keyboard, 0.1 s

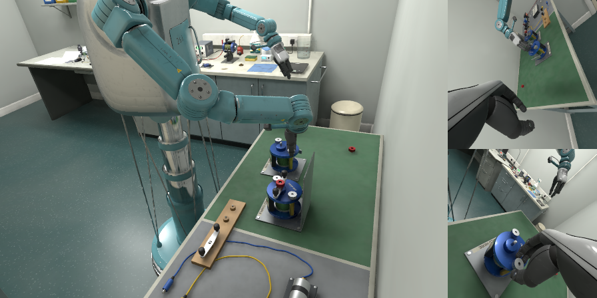R 179 556 842, 0 100 0, 21 0 98, 22, tips 15 29 124, 23 65 125, 7 66 125. L 237 446 1274, 33 94 8, -25 0 97, 11, tips 16 -28 124, 16 -65 125, 6 -43 74. Base. Camera 656, -5 53 84, 100 9 0

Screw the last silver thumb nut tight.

R> e1 x8 thumb 0 2 0 index 0 -2 0 middle 0 -3 0
